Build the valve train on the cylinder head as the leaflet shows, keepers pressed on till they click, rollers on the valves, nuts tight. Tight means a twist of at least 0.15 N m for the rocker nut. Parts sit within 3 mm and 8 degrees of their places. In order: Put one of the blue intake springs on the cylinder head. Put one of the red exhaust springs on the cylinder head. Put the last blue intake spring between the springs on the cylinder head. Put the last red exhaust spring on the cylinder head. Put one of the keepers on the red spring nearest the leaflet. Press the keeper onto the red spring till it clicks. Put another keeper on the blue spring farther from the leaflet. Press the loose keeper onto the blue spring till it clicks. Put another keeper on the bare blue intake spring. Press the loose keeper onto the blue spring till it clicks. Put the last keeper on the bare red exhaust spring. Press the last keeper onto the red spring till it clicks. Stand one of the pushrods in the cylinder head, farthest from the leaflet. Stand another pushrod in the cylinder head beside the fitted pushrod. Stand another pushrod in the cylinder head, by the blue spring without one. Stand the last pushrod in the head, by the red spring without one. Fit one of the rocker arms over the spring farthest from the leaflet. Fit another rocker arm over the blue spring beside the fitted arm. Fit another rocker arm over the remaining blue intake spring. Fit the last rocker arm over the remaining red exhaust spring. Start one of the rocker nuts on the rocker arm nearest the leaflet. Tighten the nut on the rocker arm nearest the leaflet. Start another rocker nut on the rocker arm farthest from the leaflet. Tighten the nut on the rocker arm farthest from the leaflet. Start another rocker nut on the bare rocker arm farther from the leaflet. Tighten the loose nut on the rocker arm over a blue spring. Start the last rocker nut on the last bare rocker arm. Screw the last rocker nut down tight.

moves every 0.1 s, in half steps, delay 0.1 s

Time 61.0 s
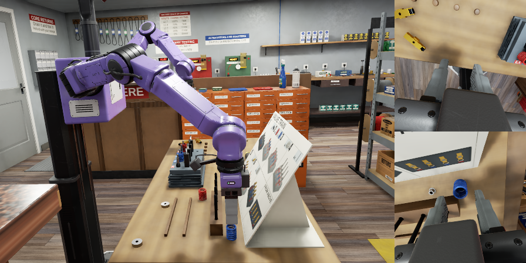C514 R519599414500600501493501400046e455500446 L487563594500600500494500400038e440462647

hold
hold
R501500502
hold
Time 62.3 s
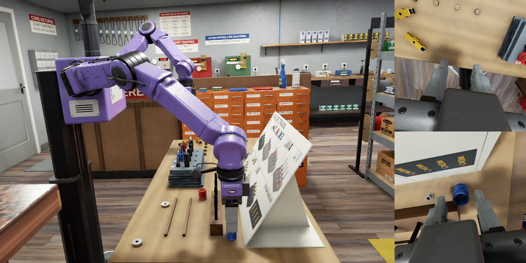C514 R519607414500600500494500400046e457506447 L487564594500600500494500400038e440462647

R500532500
R499520498
hold
R500502500
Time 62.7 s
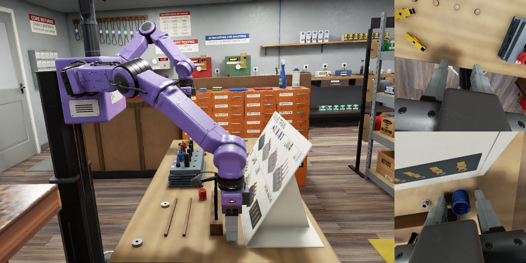C514 R519611414500600500494500400046e458510448 L487564594500600500494500400038e440462647

R500500500500500500460
R500500500500500500460
R500500500500500500472
hold
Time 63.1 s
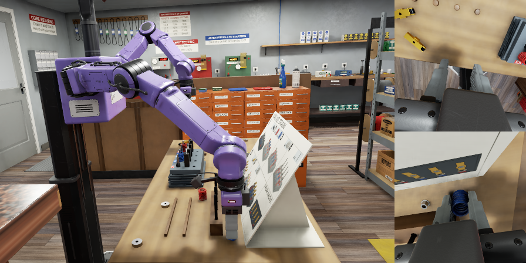C514 R519611414500600500494500400026e458510448 L487564594500600500494500400038e440462647

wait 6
R500484500
R500464500
R500426500
R498396501
R496374508 L498498501
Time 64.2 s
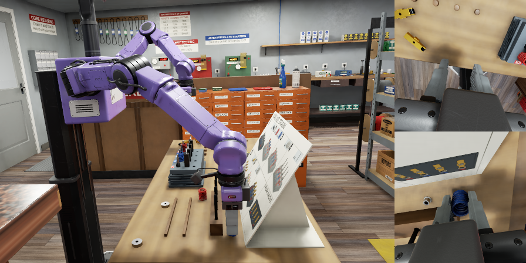C514 R520605414500600500494500400026e456502447 L487564594500600500494500400038e440462647

R492370520
R482384548e459394504
R474402578e456392513
R464422604
